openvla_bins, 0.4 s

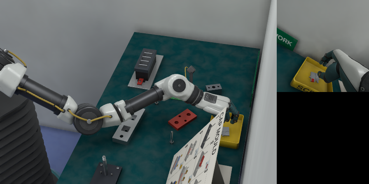R 301 93 1568, 43 69 58, 86 -11 -50, 23, tips 15 27 124, 24 65 125, 6 66 125, -10 42 58, -22 41 52. Base. Camera 1200, -4 -74 -67

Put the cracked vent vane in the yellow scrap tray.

114 89 111 128 128 128 143 128 125 128 128 131 128 128 132 128 128 128 132 128 127 131 128 128 128
